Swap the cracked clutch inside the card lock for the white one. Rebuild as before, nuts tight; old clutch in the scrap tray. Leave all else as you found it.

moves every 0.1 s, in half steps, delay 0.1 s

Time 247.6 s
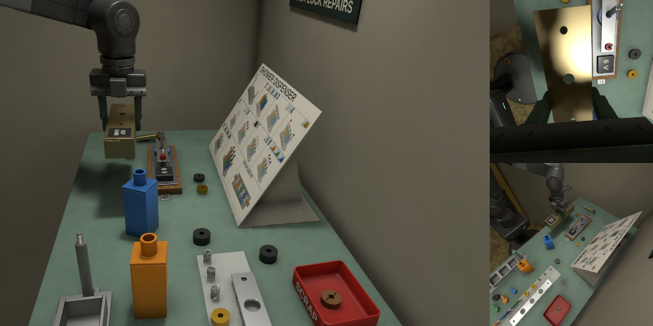C527 R440586453499600500597501523058e373492401

R559522596
R550526579
R536522559
R519510530
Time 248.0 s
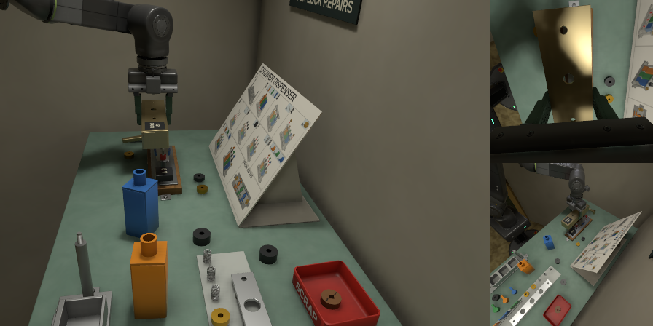C527 R453590474500600499597501523058e385503418

hold
hold
hold
hold
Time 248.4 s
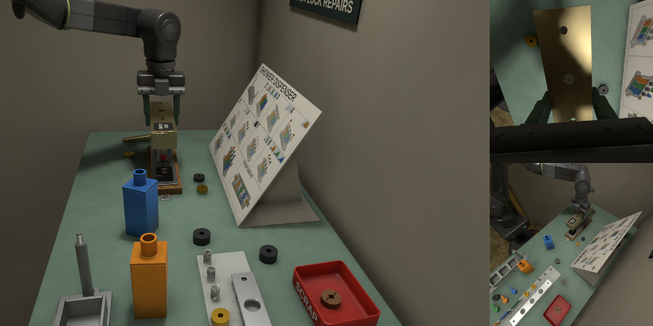C527 R455592478500600500597500523058e387506421

hold
hold
hold
R498496496
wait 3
R499508499
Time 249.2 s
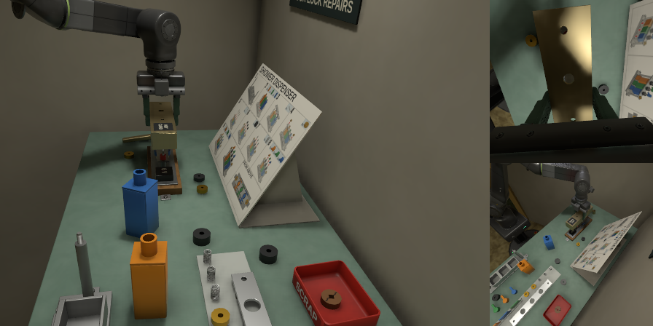C527 R455592478500600500597500523058e387506421

R499522499
R499530499
R499528499
R499528499
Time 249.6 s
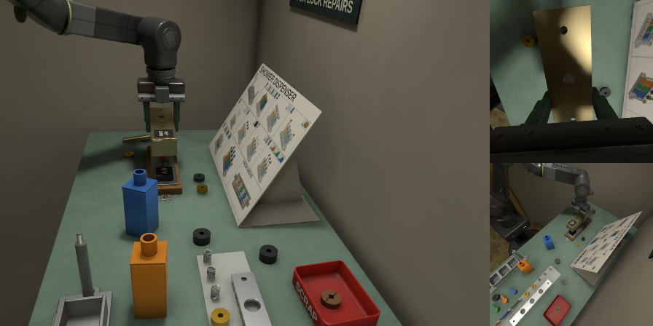C527 R455597478500600500597500523058e388507422

R499528499
R498528496
R498526496
R497526497
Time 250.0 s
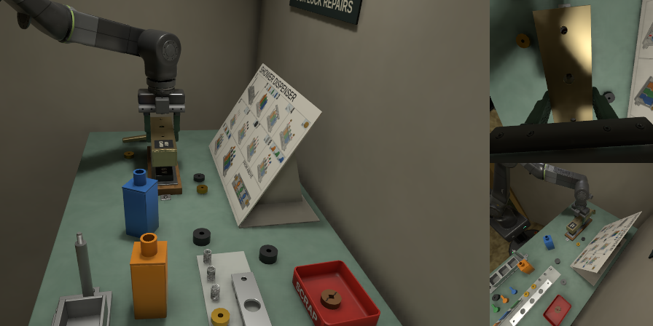C527 R455604478500600500597500523058e389509423

R499528499
R499528499
R500526497
R498514496
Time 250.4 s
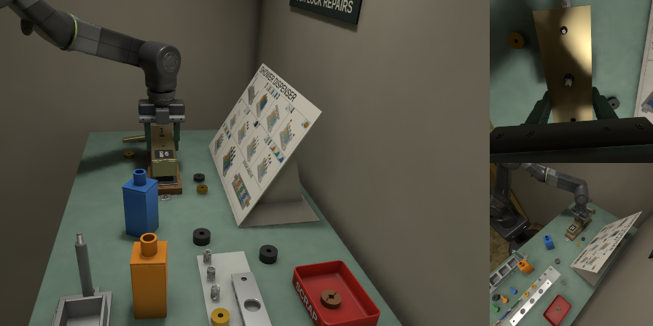C527 R455611478500600500597500523058e391511425

hold
hold
R499496499
R499498499
R499508499
